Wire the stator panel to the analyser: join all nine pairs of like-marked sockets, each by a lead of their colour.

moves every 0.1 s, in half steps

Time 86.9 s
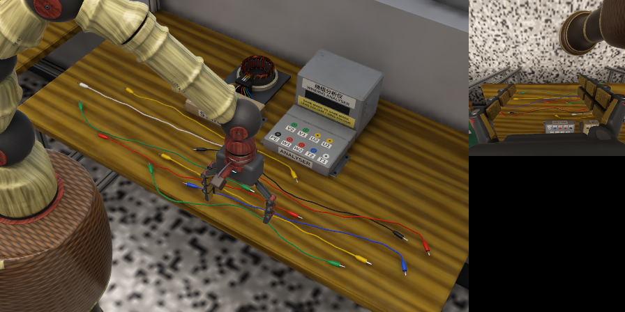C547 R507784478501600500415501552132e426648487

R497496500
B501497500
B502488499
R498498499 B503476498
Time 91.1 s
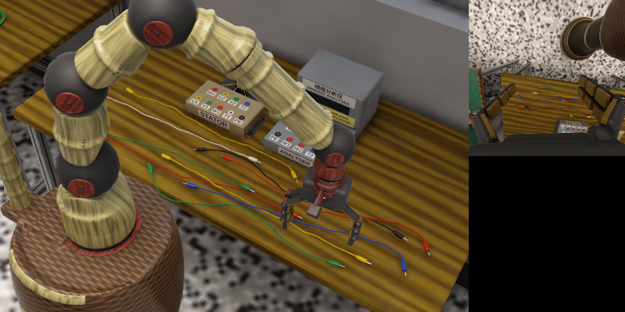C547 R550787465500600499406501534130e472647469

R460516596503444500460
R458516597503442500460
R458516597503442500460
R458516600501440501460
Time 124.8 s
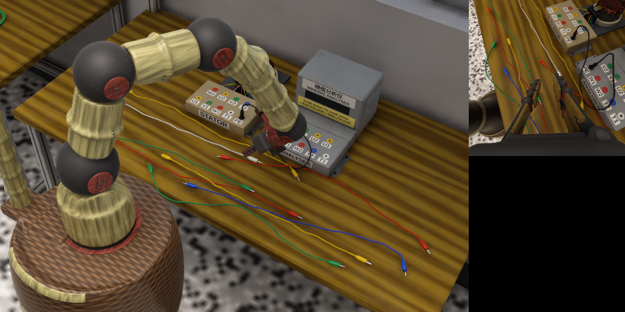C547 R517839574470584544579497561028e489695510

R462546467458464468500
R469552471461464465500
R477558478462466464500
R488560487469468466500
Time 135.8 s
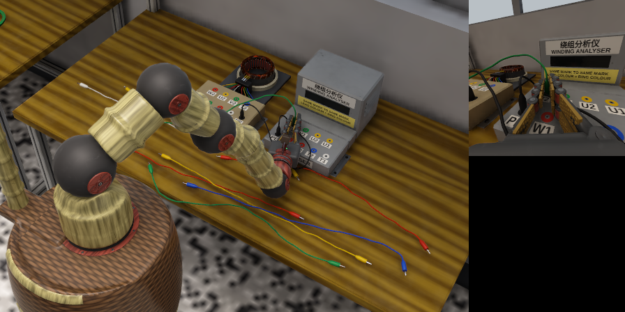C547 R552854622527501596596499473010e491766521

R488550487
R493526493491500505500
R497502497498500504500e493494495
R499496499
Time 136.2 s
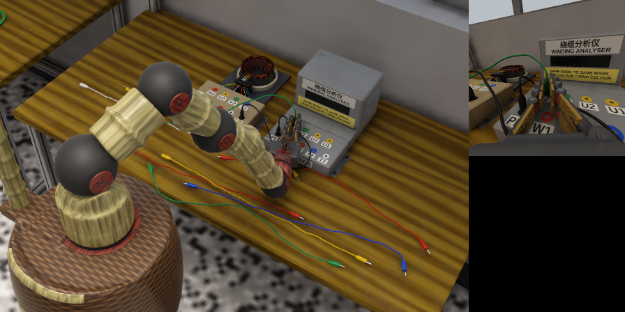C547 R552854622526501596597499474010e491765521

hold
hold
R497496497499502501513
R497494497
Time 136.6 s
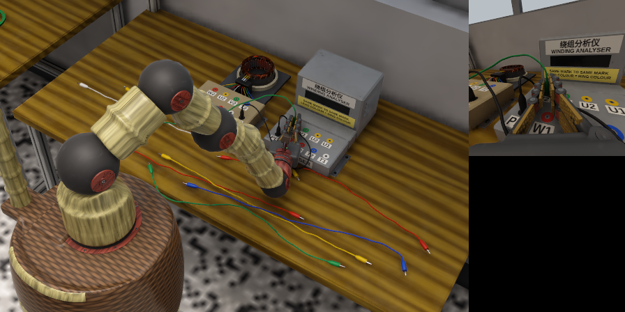C547 R552854622526501596596500474010e490764520

hold
hold
hold
hold
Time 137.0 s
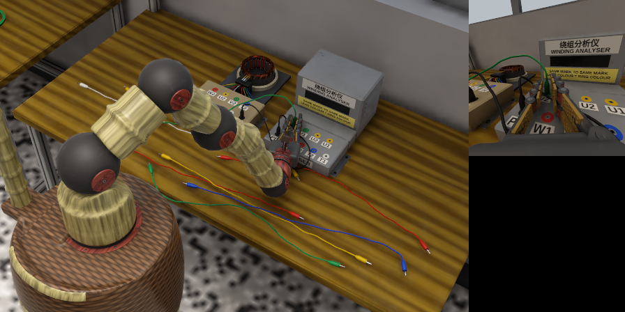C547 R552854622527502596596500473021e490763520

hold
hold
R494494481
R486484461500498497500
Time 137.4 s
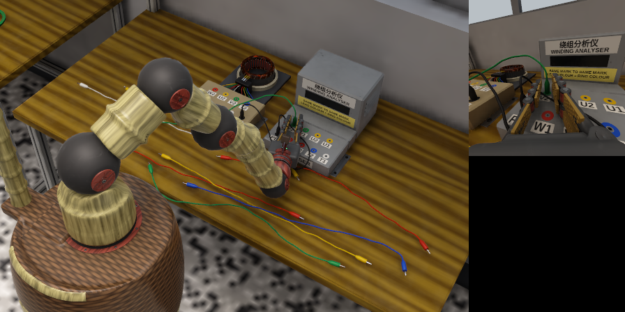C547 R551854620527502596596500473023e490763520

R482464441499490493500
R481442434495482486500
R479422435491472478500
R476408443489464472500
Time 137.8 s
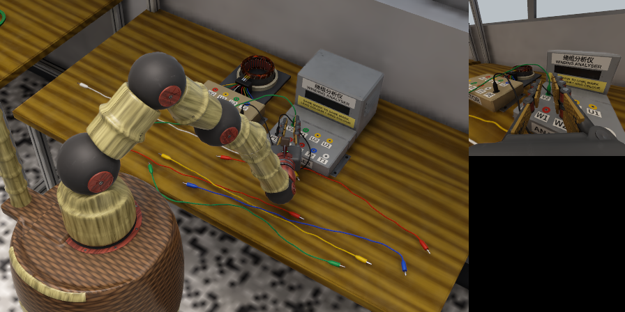C547 R547842607514504599598488487023e492751512

R468400456488454465500
R455404468488446460505
R429424486488440454500
R404450503489434448500
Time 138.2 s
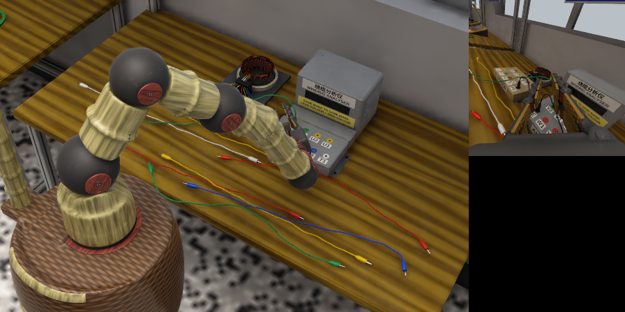C547 R537826602481514597589461524023e494733505

R388478520492432446500
R388494531496430445500
R388504534500430446500
R389504535503430446500
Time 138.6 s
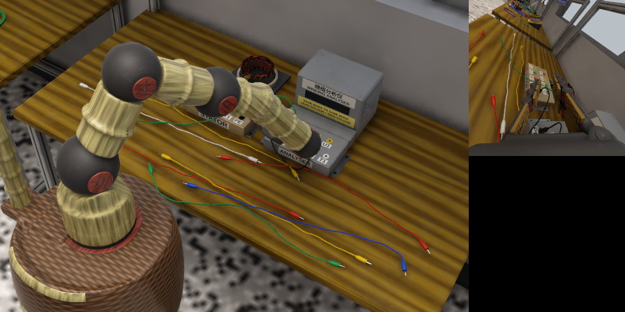C547 R515825608447531579548435558028e492728511

R386506532504430448500
R389504532507430448500
R389506532510430448500
R391506534514430450500
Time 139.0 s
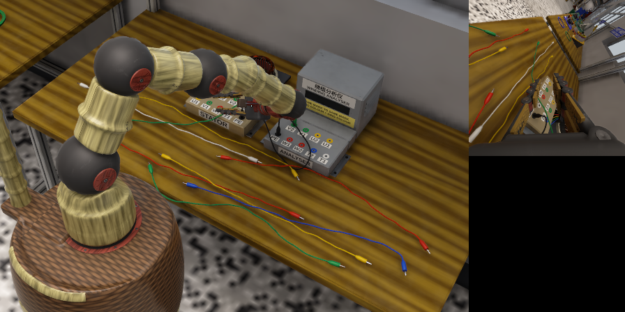C547 R492828615430551551491424564028e484724522

R392506533515428451500
R394506531515428454500
R396504531517430456500
R395506530518430457500
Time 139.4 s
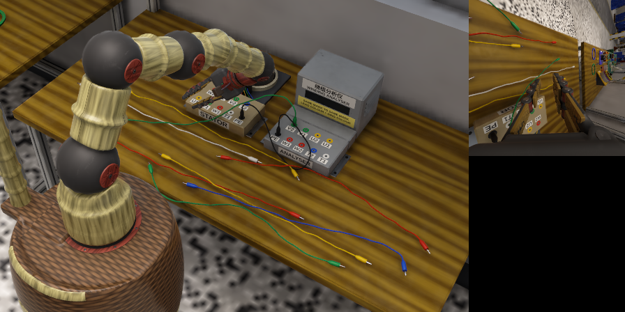C547 R473829621430567525445428542028e472721533

R396506531519428459500
R396504531521428460500
R399504531520428463500
R399504531520428463500
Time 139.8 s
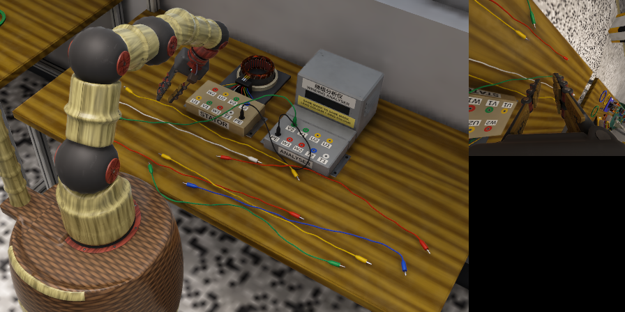C547 R449831629448585501415449489028e456717542

R401506530522426464500
R399506531522426464500
R401506533520428466500
R401508533519430467500
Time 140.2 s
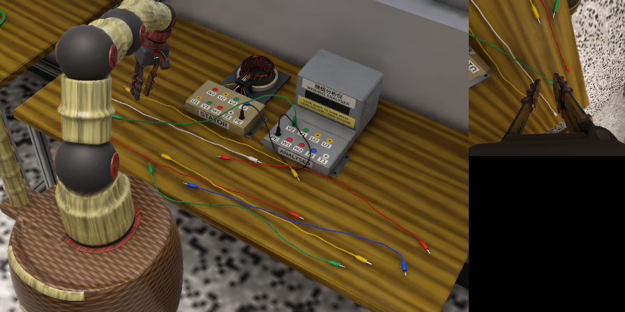C547 R428834636473596493424475440028e439716548

R405522532517434471500
R412540528515440475500
R434566522514450479500
R458584513512458481500
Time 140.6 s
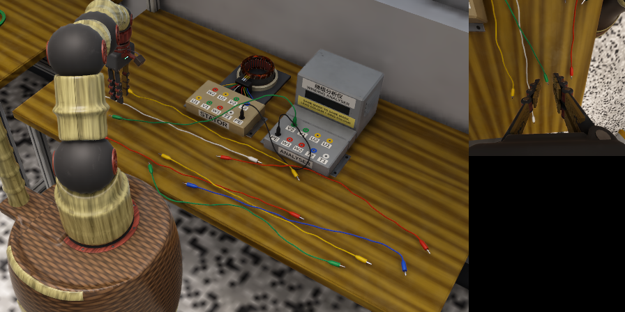C547 R412844642493600496452493413028e424721552

R481588503509468486500
R496576498508478490500
R502554496506488495500
R503534495
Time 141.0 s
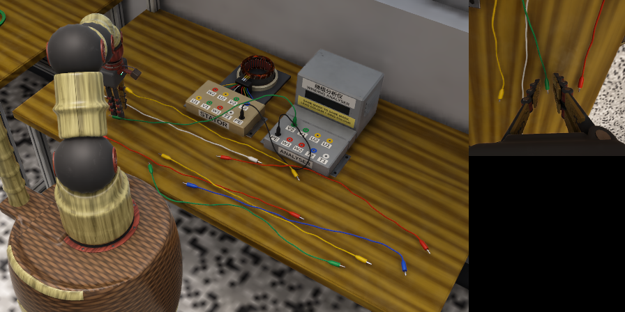C547 R410858643500600499465499406028e419731555

R502514496
hold
hold
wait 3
R503496495
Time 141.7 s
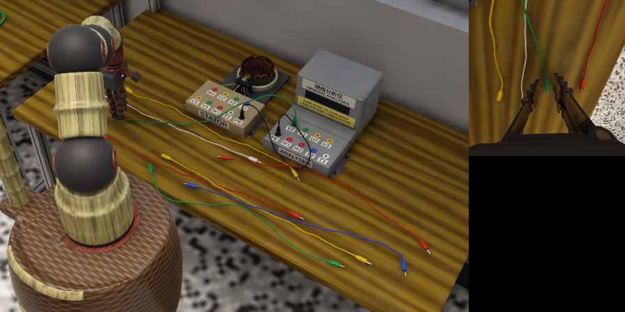C547 R410861643500600500465500406028e419732555

hold
hold
hold
R493498501500492500492
R487504504500486500500
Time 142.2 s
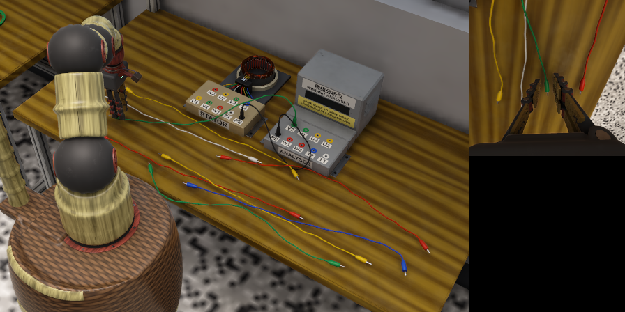C547 R410861643500600500466500406028e419732555

R489516502
R494524500
R500528497
R500524497501500501478
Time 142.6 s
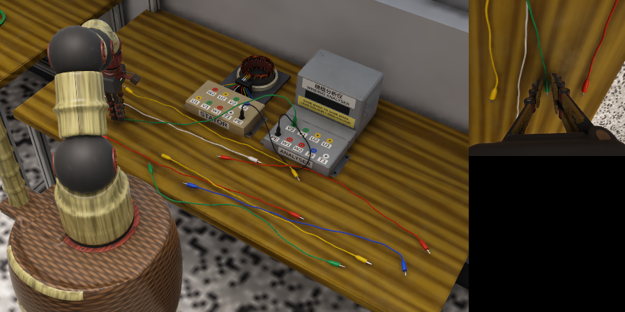C547 R408865643501600499470500405020e418736557

R500516494
hold
R500500494
hold
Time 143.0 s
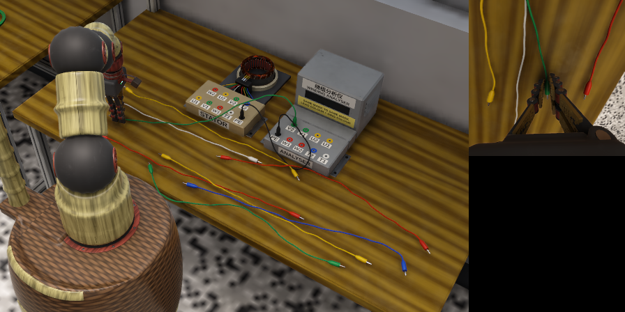C547 R409868643500600500470500405011e418738557

hold
R502480496
R502458496500498497500
R503426500503494489500
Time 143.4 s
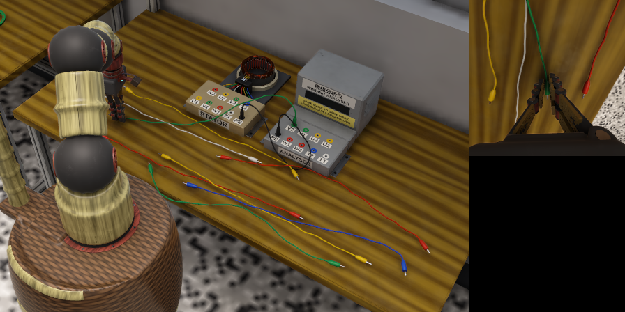C547 R409865643500600500471500404010e418735557

R506406497504490480500
R520394498506484468500
R537394499506480459500
R556404503507478451500
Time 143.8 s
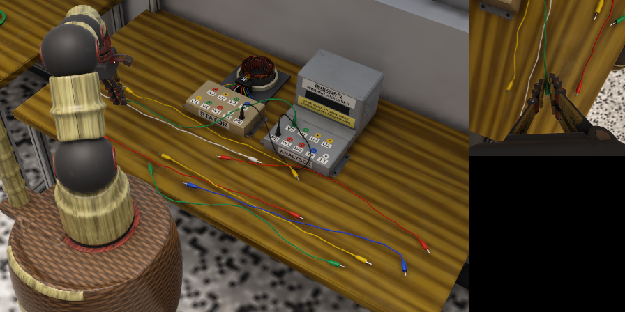C547 R412846643519598506482509402010e414721551

R576414507509476447500
R593432505510476445500
R603446507510476445500
R609462504510476445500
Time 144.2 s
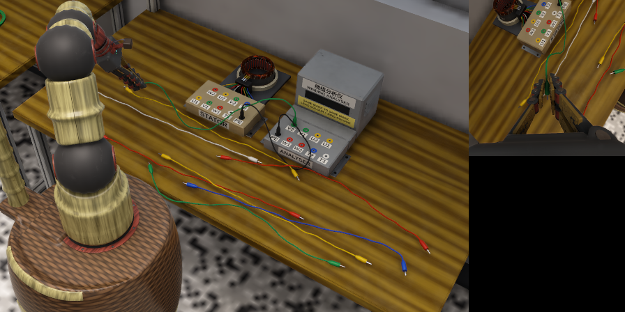C547 R427833645547587516500518402010e412716546

R611470507510474445500
R613476506511474444500
R613478506511474444500
R613480506511474444500
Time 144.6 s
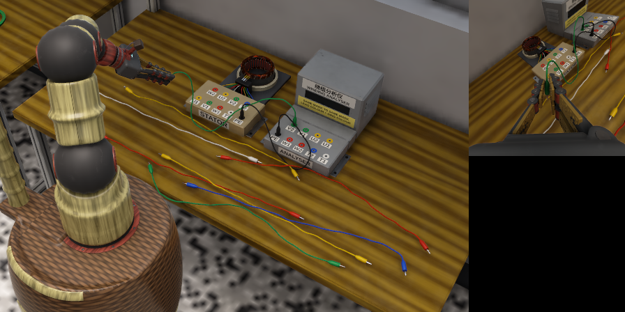C547 R452828647573559533528519406010e415721542

R611480507511474444500
R611480507513474445500
R610480506511474447500
R609482504510476451500
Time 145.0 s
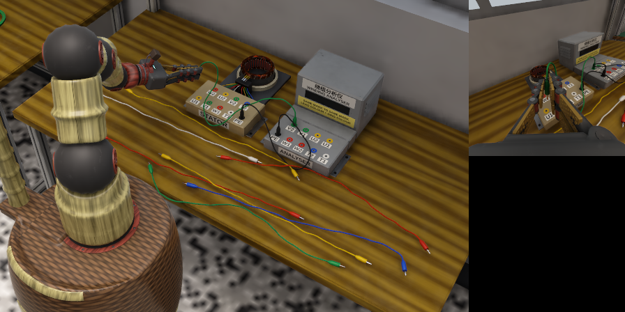C547 R475824649582527550549511414010e423731540

R606488504509478457500
R603508507507482466500
R596532508506486473500
R576562510
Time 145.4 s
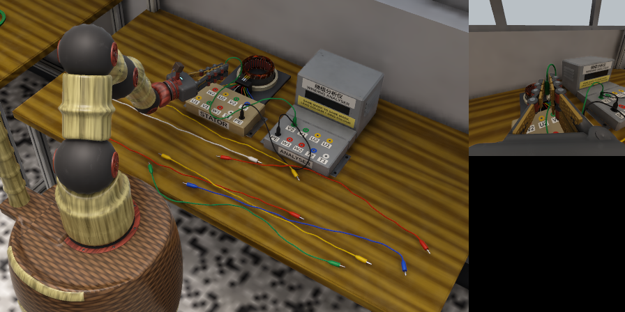C547 R495826651579504561561501421010e434743541

R552584510502496493500
R529586509
R517578504
R508554500
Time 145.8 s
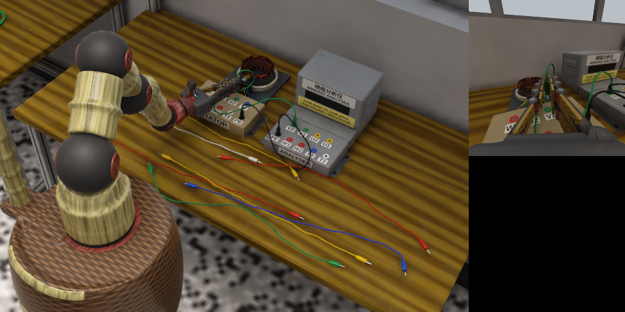C547 R503843654578501562562500422010e439760545

R506536497
R504514496
Re510482553
hold
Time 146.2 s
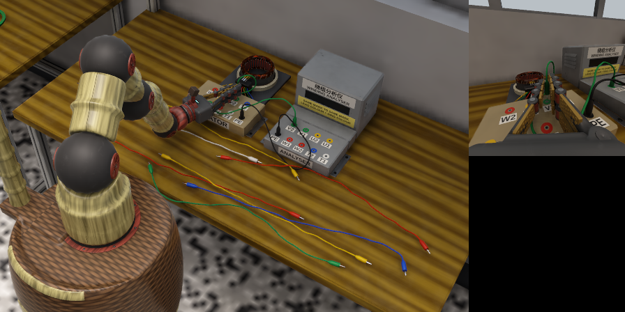C547 R504848654578501562562500422010e440764546

Re506478551
hold
hold
R500500497
R500502497e501508516
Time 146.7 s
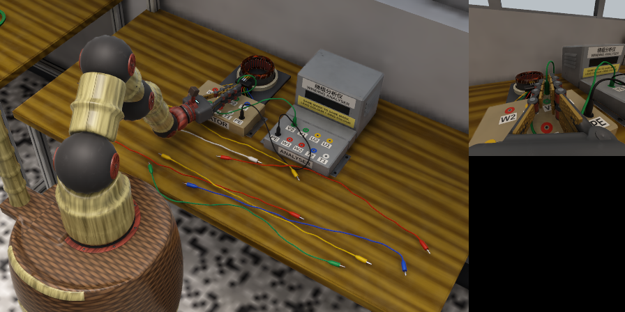C547 R504849654578502562562500422010e440765546

R499504499e502506520
R500504500e503504521
R500508497e502508517
R502506496e502508514
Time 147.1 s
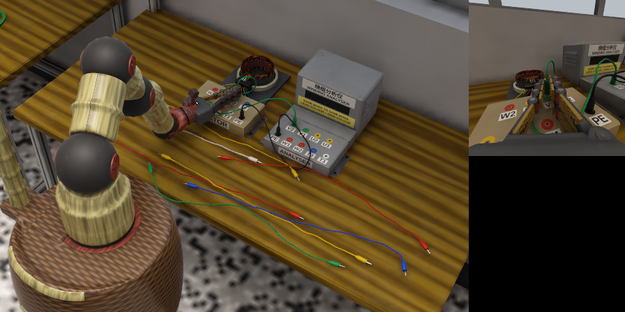C547 R504851654578502563563500422010e440764549

R500502494
hold
hold
R500512494
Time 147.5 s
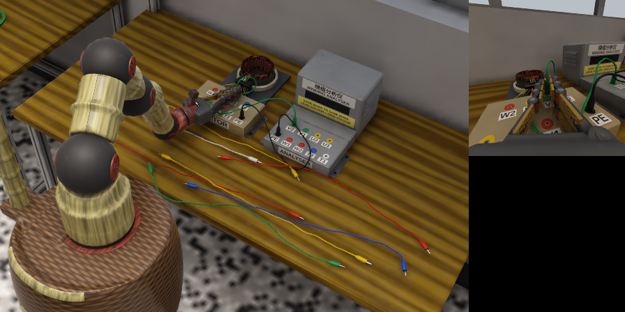C547 R504851654578501563563500422010e440765550

R500522494497500503500e502518514
R499532490497500505500
R498540489494500508500
R497546484
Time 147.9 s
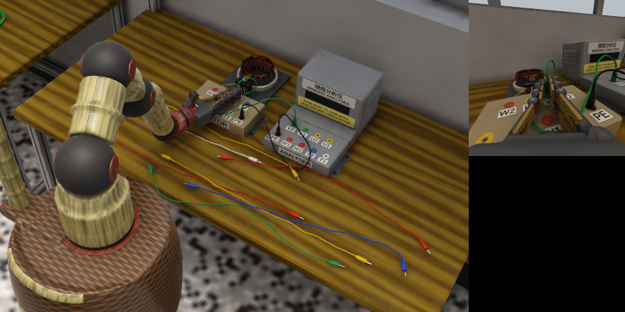C547 R504853654578501562562501422010e440766552

R495556483490500509500e501512510
R497558481
R497552484
R501528489493498507500
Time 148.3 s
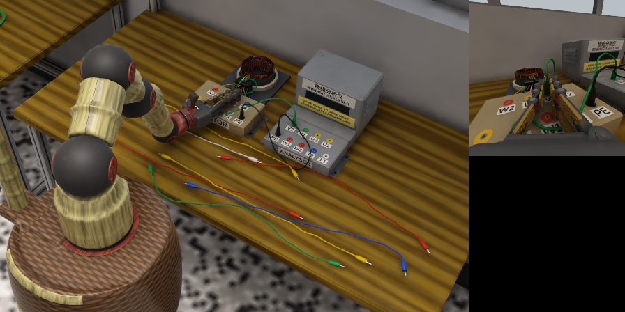C547 R503854654579501562562501421010e441768554

R503502495497498503500
R502498496
R502496496499500501500
hold
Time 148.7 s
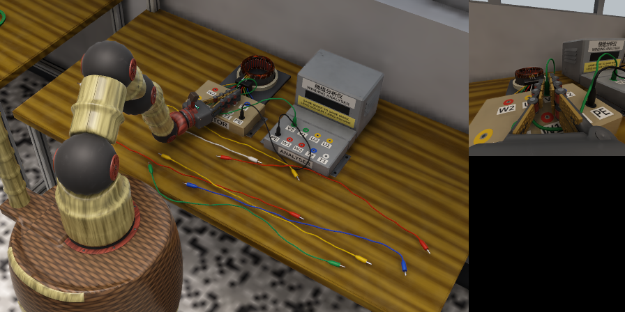C547 R503854654578501562562500422010e440766553

hold
R502496496499500501513
R500496494
hold
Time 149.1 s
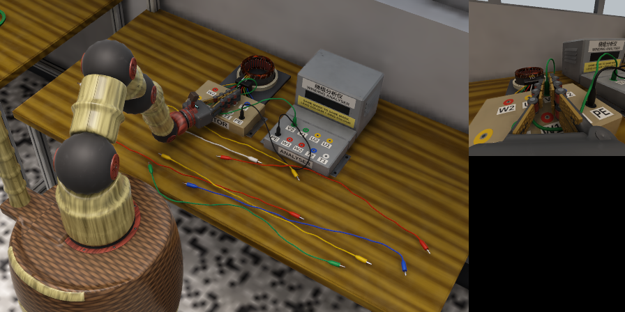C547 R503854654578501562562500422010e440765553

hold
hold
hold
hold
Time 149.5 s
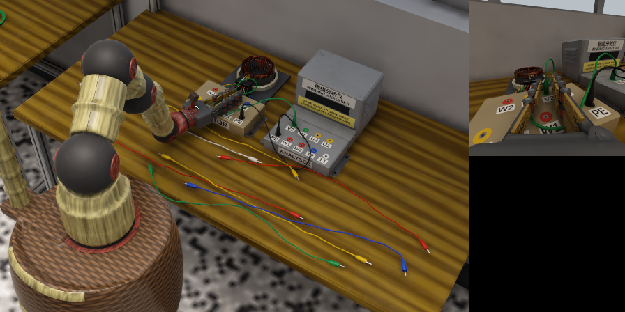C547 R504854654578502562562500422023e440765553

hold
hold
hold
R487490485
R470484473
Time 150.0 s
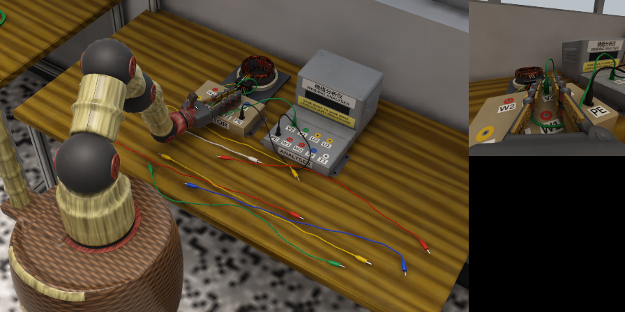C547 R503854653578502562562500422023e440764553

R454466461497508505500
R449450455492518512500
R451432458486528521500
R458426460482534527500
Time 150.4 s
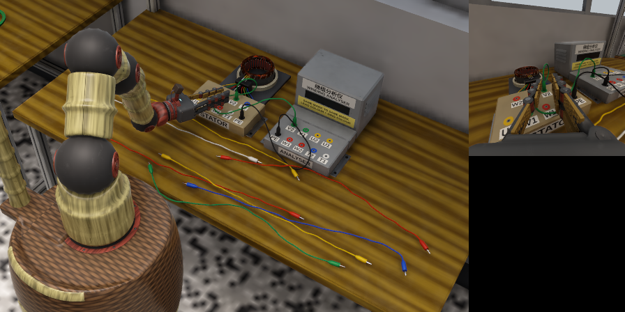C547 R492844644585514551552500414023e432748552

R467420457480538534500
R477428448478540541505
R494448430479538546500
R510472416482538549500
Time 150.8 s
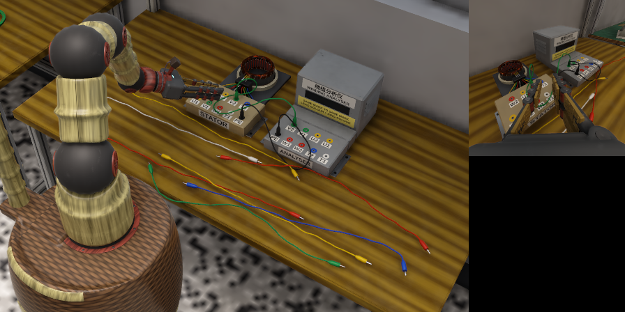C547 R488832632586545525529498404026e428721550

R525500408482536551500
R532516412483534553500
R536528414487532555500
R534530415491530556500e569456487
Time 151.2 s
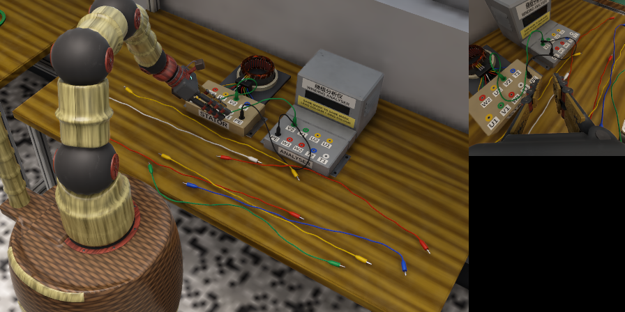C547 R494836615567575502509495400028e437705547

R534532418496528558500
R533538420501526558500
R529552428504526558500
R523562442508526557500
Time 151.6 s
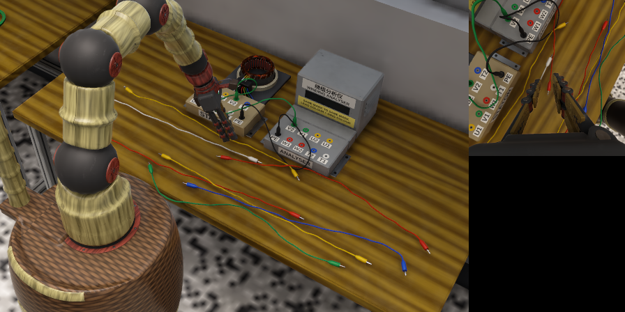C547 R501846600532595493493496400028e453698544

R515570465510522550500
R507570481512520543500
R502556493511516533500
R500536497510512523500
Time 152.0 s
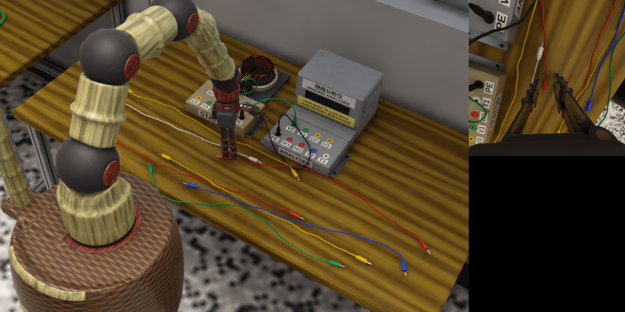C547 R502859597504600498481499402028e469703545

R500514497506506513500
hold
hold
hold
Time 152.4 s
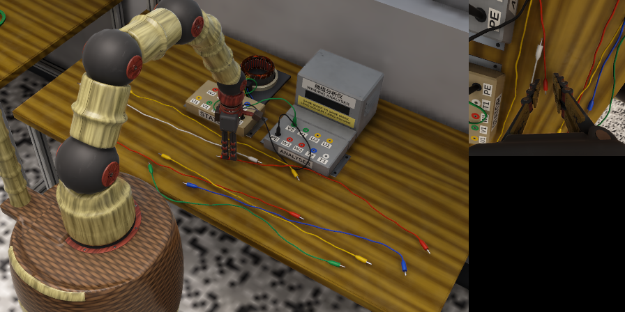C547 R502860597500600500479500402028e471705545

R501498499
hold
R501498499
hold
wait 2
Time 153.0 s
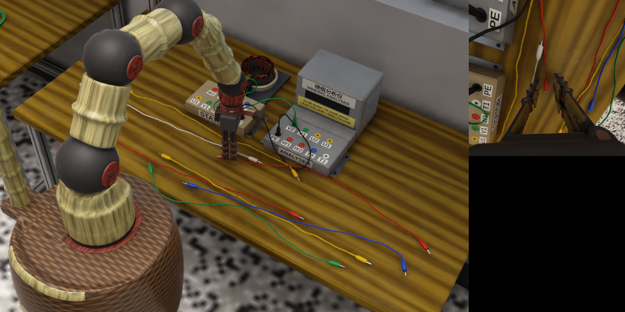C547 R502861597500600500479500402028e472705545

R494514503501504501492
R490532507
R490538504500504500500
R497528503
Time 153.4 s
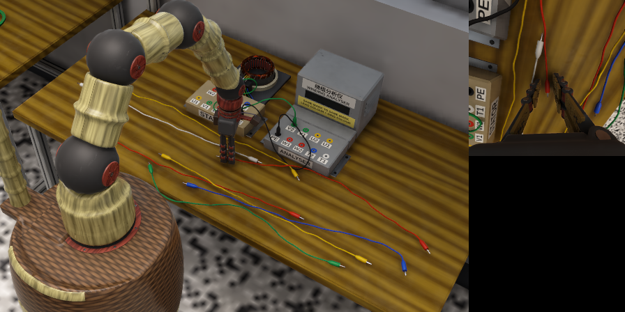C547 R501866598500600500477499403028e472710547

R500514497
R500504497
R500504494500500500478
hold
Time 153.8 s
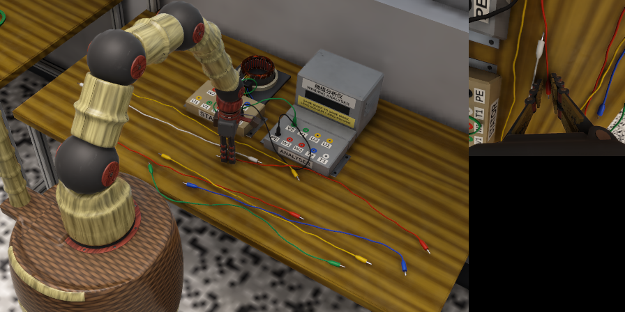C547 R501868599500600501476501403015e472711548

hold
hold
R497482494
R497460494499498499500
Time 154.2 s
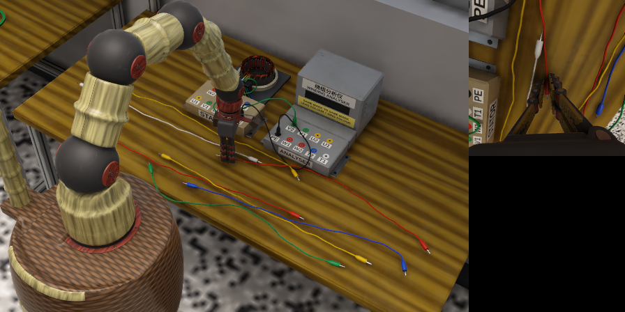C547 R500867598500600500476500403011e472711547

R501432499503494489500
R501418499505490479500
R500412503506486468500
R498414510506482459500
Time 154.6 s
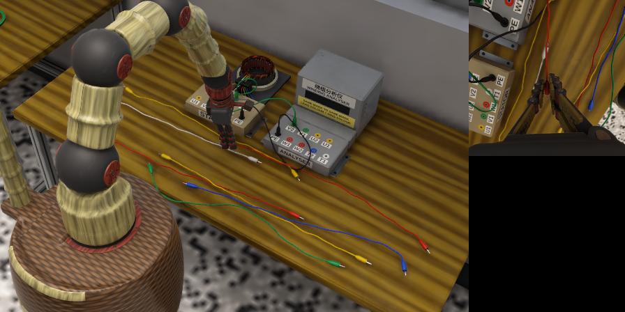C547 R500851599517598505485507401010e464697543

R495418521508480455500
R493424531511478452500
R491430541511478450500
R487436549510476448500
